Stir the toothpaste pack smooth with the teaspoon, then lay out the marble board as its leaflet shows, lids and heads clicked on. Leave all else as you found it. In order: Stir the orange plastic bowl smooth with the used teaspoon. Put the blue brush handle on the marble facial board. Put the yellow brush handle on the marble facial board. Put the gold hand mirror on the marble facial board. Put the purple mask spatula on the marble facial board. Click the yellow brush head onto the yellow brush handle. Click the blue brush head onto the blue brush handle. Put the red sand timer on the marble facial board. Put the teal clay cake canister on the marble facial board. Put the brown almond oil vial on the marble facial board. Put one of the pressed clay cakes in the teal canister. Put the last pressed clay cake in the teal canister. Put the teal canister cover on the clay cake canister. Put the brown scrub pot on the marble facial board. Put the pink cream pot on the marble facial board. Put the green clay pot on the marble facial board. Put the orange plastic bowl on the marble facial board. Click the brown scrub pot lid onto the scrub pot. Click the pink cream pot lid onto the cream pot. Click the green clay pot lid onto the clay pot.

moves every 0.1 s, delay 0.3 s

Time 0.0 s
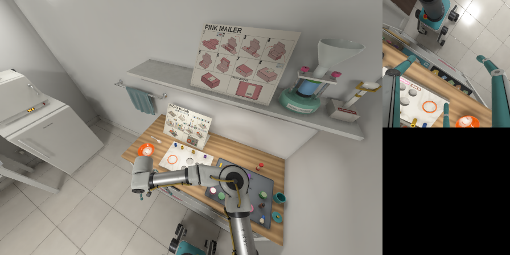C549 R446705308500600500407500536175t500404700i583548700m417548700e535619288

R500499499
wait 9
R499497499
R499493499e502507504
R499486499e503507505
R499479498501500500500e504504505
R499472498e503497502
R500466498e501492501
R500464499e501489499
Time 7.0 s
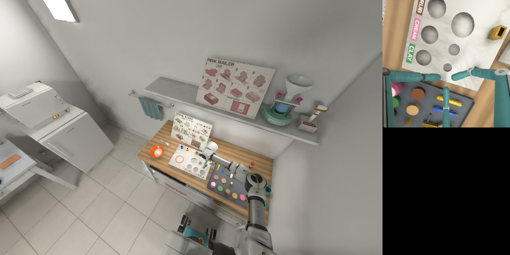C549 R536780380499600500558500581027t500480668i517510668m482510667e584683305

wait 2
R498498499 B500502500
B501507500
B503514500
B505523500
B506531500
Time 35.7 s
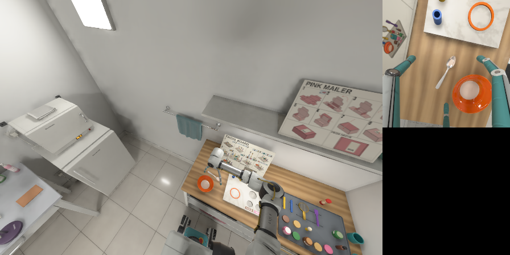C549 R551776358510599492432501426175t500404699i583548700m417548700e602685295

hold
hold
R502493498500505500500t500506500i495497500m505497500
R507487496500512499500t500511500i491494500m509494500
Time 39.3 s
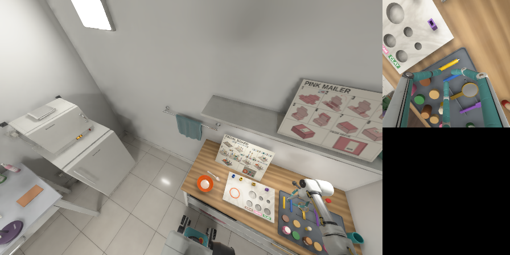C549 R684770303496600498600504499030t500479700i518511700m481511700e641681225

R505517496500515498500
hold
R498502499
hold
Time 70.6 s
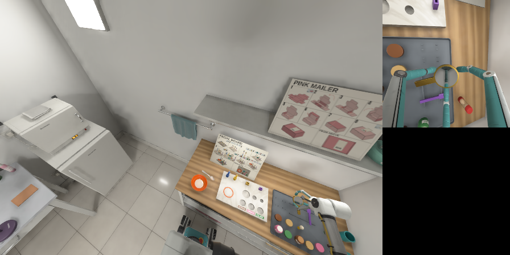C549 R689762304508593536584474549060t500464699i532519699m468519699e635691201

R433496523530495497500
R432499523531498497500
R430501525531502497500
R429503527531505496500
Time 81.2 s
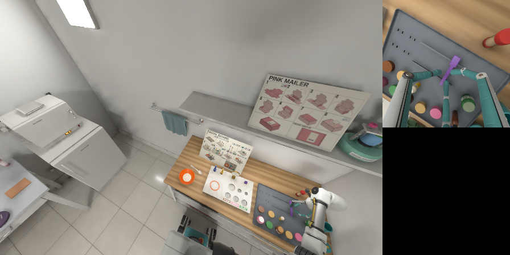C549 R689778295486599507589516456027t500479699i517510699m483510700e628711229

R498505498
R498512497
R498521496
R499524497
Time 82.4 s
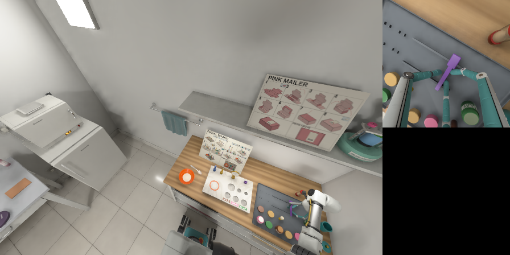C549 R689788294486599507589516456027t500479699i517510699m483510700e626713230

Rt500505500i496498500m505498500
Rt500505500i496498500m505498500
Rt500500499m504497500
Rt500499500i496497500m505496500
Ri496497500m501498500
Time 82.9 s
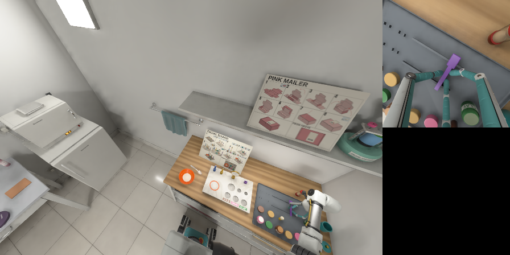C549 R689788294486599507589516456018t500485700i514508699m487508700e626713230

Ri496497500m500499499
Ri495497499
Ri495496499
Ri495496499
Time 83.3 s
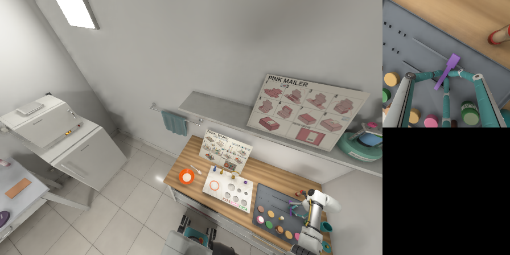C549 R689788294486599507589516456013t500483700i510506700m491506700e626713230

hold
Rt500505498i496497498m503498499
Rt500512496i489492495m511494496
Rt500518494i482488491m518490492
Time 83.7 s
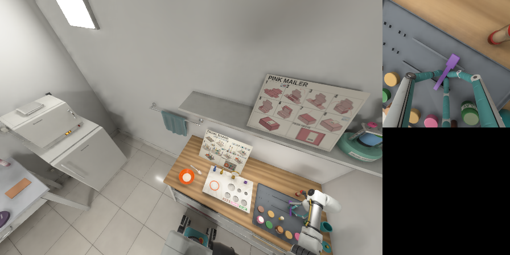C549 R689788294486599507589516456012t500482700i506505700m490506699e626713230

Rt500518494i481486490m518489492
Rt500518494i481485490m516489493
Ri482485490m515489493
hold
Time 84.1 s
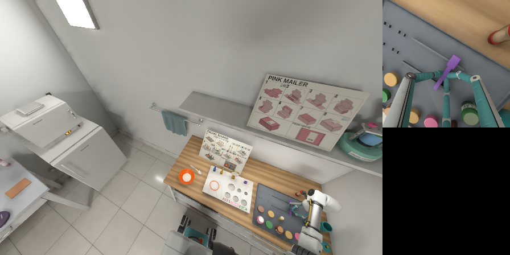C549 R689788294486599507589516456006t500485699i503505699m494505698e626713230

hold
hold
hold
R499497499i483484491
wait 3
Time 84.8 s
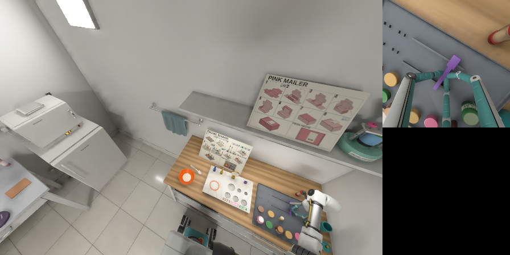C549 R689788294486599507589516456005t500485699i503505699m494504698e626713230

R497491500
R494485501502500498500i484483490m515489492
R484480506508501495500
R471479511515500491500
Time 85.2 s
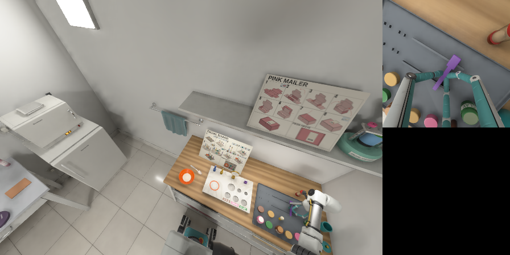C549 R689788294486599507589516456005t500485699i503505699m494504698e626713230

R456479517521501487500i484483490m514489493
R445480523526500484500
R437482527528501483500
R434483528530501482500
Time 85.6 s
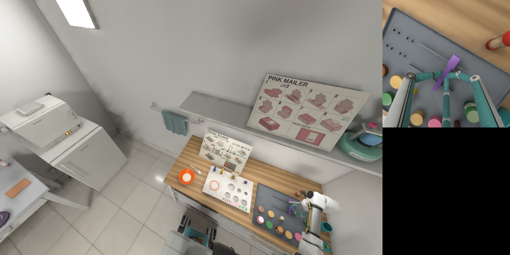C549 R684783297492598516589514457005t500485699i503504699m495504698e625716223

R434484529531501482500
R434485529531501481500
R434486530531500481500
R434486531531500481500i485482490m513489493
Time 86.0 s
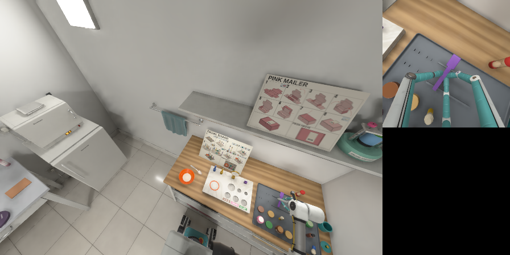C549 R667777308510589544591509460005t500485699i503504699m495504698e611730204

R435487532532500481500
R435488532532501481500
R435489533532501481500
R435489533531501480500
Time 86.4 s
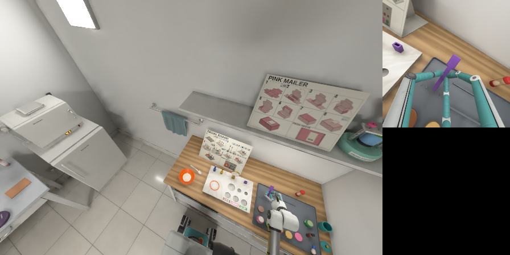C549 R649772320526566570592504462005t500485699i503504699m494504698e586745194

R437490533530501480500
R439492533529501481500
R450496528525501484500t500519493m512489494
R464502520519501488500
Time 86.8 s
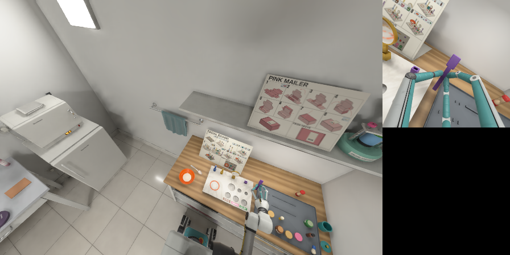C549 R630767331537533587592498462005t500484700i503504699m494503698e554753194

R479505510513500493500
R490504504507500496500
R496502501
Ri486482490m512490494
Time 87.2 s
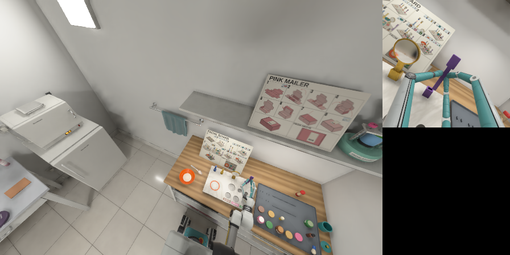C549 R616764339541504591591492459005t500484699i503504699m494503698e534754199

hold
hold
hold
hold
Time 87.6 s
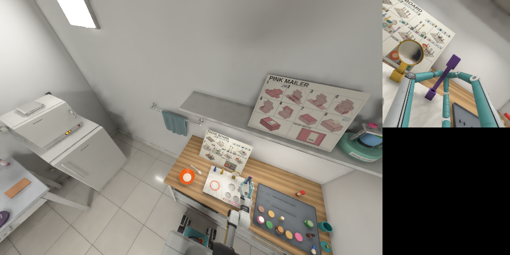C549 R615765340541499591591492459005t500484699i503504699m494503698e534754199

hold
R500499501i487481491m511490495
hold
hold
R499499500
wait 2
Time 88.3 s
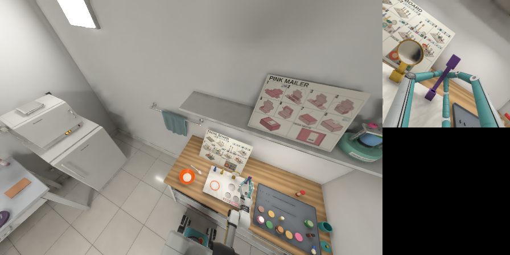C549 R615765340541499591591492459005t500484699i503503699m494503698e534754200

R499499500500499500500
R502500500500494501500
R504502501500490501500
R505504500499489501500
R504505499
R501506500
R499506500
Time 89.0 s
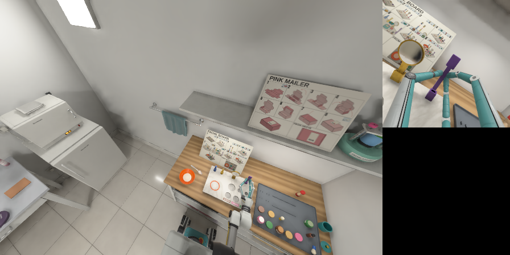C549 R615765341537499593593493463005t500484699i503503699m494503698e540754197

R498506500
R498505500
R499505500i488481491m510490495
R499505500
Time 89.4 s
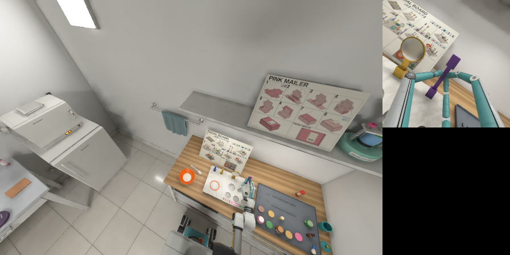C549 R615768341531500595595493469005t500484699i503503699m494503698e549753194

R499506500
R499506500
R499506500
R499505500
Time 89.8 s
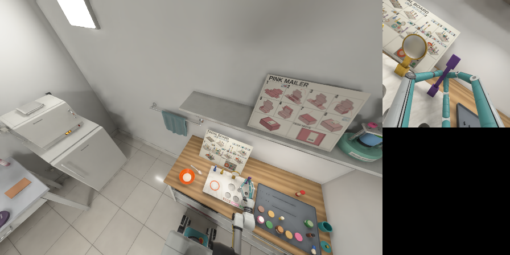C549 R615770341531500595595493469005t500484700i503503699m494503698e549753194

R499505499
R499505499
R499504499
hold
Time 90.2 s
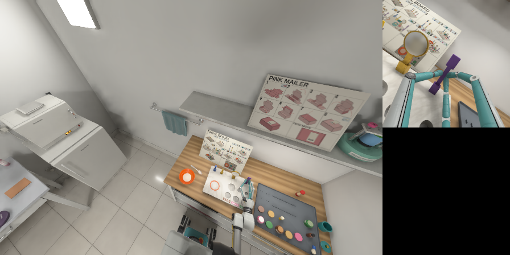C549 R615772341531500595595493469005t500484700i503503699m494503698e550753194

hold
hold
Rt500518494i487487493m508491496
R499498500t500508497i495492497m504496498
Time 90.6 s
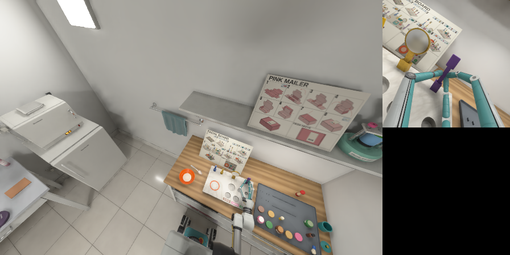C549 R616774341531500595595493469005t500484700i503503699m494503698e550753194

Rt500499500i501500500m500501500
Rt500499500i501500500m499500500
Rt500499500i501500500m499501500
R498498499t500499500i502500500m498501500
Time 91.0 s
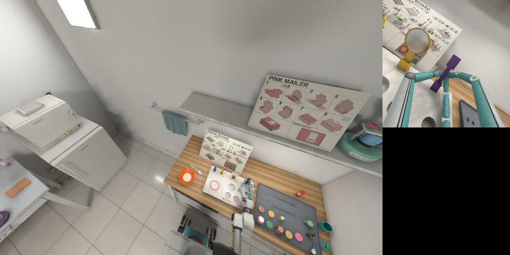C549 R616774341531500595595493469006t500483699i503504699m493503698e550753194

R496496493t500497500i503501500m496501500
R496494486500499499500t500498500m498501500
R499491476496492495500t500494500i510505500m492505501
R504490470492483491500t500497500i511506500m492505501
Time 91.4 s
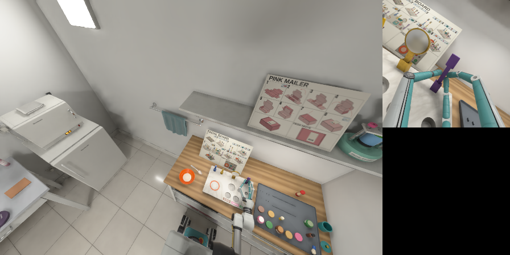C549 R615773341531500595595493469011t500480700i506505699m492505698e550753194

R511490469489475488500t500499500e614453445
R517493472487472486500t500503499i505502500m497502500e629437455
R521495475486469484500t500502500e632424473
R524496476486467482500m499501500e628411490
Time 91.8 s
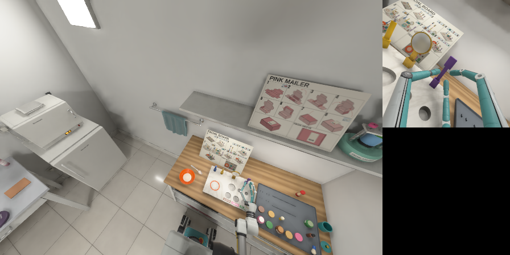C549 R616771334522503598597486479029t500475700i516510699m483509699e558750185

R526496476485466481500e620403507
R528495476485465480500
R529494476485466478500
R530493475485466477500
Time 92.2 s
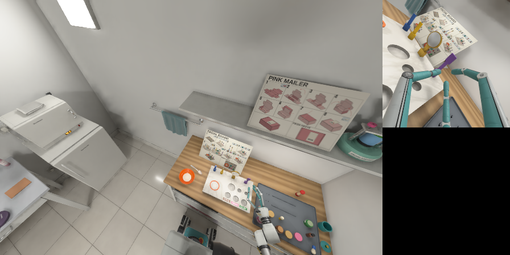C549 R619771327491516598594469514031t500478700i519511699m481511699e596729174

R531493473485467475500
R532492471485468474500
R533492469485469473500
R532493468484470472500
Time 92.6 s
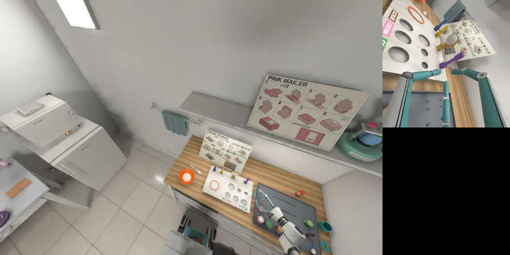C549 R625771319463536585573455551031t500478700i519511699m481511699e626700182

R532494467483471471500
R531494467483473470500
R531495466482475470500
R531495465481478469500
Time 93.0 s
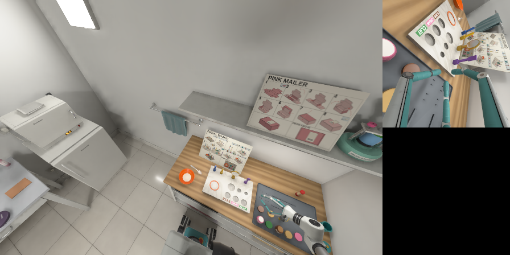C549 R634771308452561563536448578031t500478700i519511699m481511699e636681191

R531495465480480469500
R531496465478482469500
R530497466477485470500
R529499467477487471500
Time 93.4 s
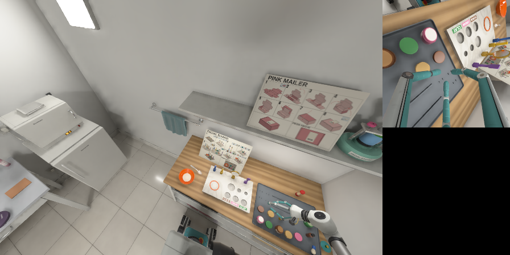C549 R645771296463585538498459591031t500478700i519511699m481511699e638673194

R524503473480490476500
R517507482485493483500
R509507490490496489500
hold
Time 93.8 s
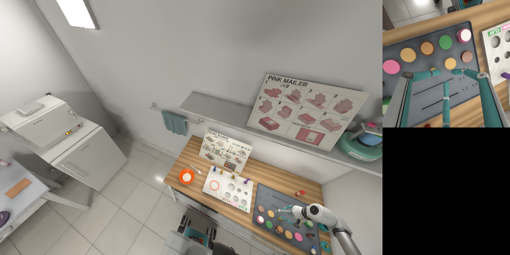C549 R656772284488599511474486595031t500478700i519511699m481511699e639670195

hold
R499499499
hold
hold
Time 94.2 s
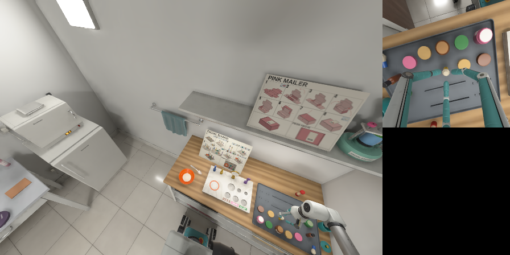C549 R660775280500600500468500595031t500478700i519511699m481511699e639673197

R499505500
R498511500
R498519500
R498524500
R498526500
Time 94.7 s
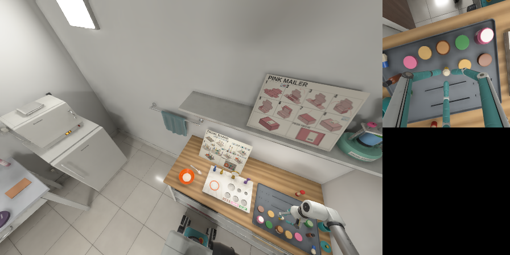C549 R661775280500600500468500595031t500478700i519511699m481511699e639673197

R499525500
R499519500
R499512499
hold
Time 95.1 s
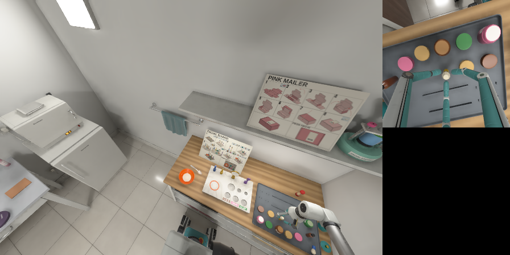C549 R660782280500600500468500595031t500478700i519511699m481511699e639677199

hold
hold
R498499500t500504499i498499500m502499500
Rt500506499i496498500m504498500
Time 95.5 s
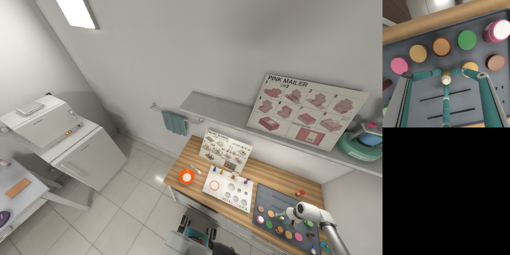C549 R660787280500600500468500595031t500478700i519511699m481511699e639680200

Rt500505500
Rt500504500i496498500m504498500
Rt500504500i496498500m504498500
Rt500505500i496498500m504498500
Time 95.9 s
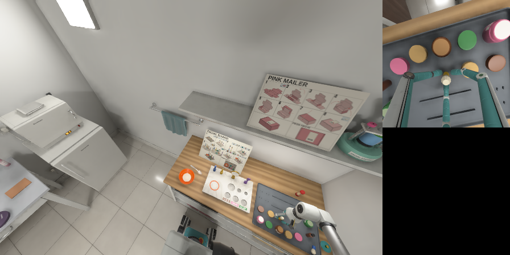C549 R660788280500600500468500595024t500482699i516510699m484509699e639680200

Rt500504500i496498500m504498500
Rt500499500i496498500m500499500
Rt500502499i497498499m503498499
Rt500507498i493495497m508495497
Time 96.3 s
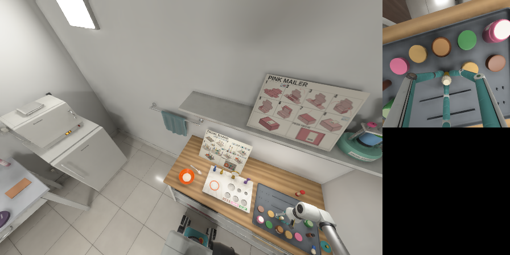C549 R660788280500600500468500595015t500487699i512508699m488508700e639680200

Rt500512496i489493495m514493494
Ri488493495m514492494
hold
Rm512491495
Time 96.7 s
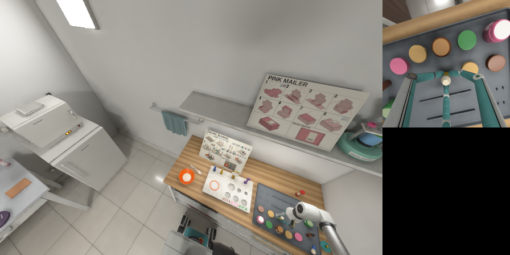C549 R660787280500600500468500595012t500488699i511506699m488507699e639680200

Ri487494495
hold
hold
R498491500500499500500
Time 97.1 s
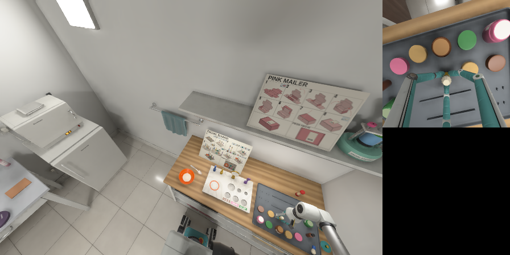C549 R660788280500600500468500595011t500489699i511506699m489507699e639680200

R497482501500496500500
R493467505501487500500
R488453509501477500500
R482442514500468500500
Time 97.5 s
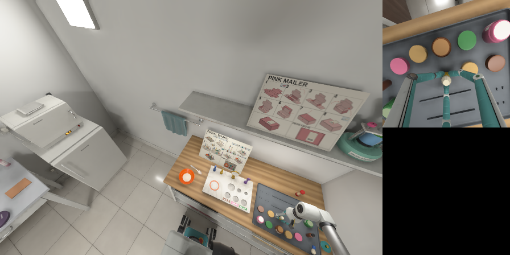C549 R660787280500600500468500595011t500489699i510506699m489507699e639680200

R477436518500463500500
R473436522500461500500
R469439525500460500500
R462449531500460500500
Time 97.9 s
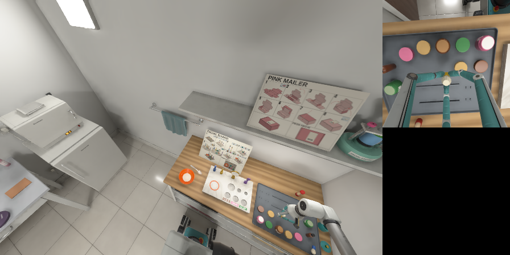C549 R657773283500600500446500584011t500489699i510506699m489507699e639675199

R456460537499460500500
R450474543499460500500
R447485546500460500500
R444493548500460500500
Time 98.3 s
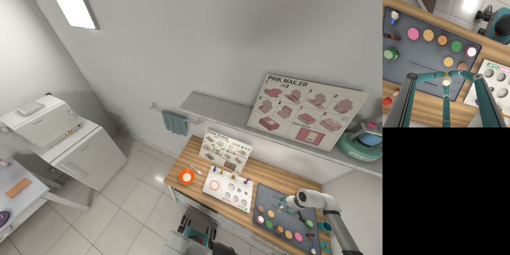C549 R647755291500600501416500554011t500489699i510506699m489507699e640674201

R444497548500460499500
R443498548500460499500
R443499548500460499500
R443498548501460500500
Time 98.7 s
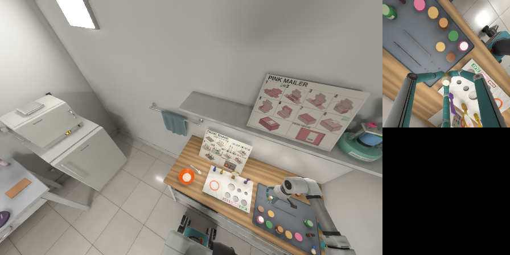C549 R631750305500600500401500513011t500489699i510506699m489507699e640684215

R443498548501460500500
R444498548501459500500
R444498548500460500500
R444498548501460500500e479501558
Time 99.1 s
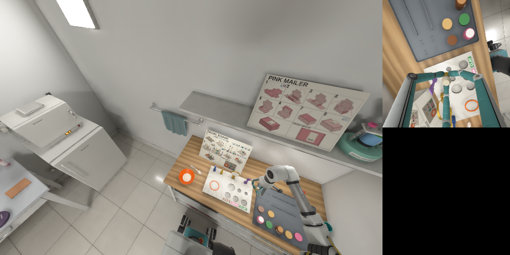C549 R614750320500600500405500470011t500489699i510506699m489507699e637692233

R443498548501460500500e478493558
R444498547501460499500
R444498547501460499500
R444499547501460499500
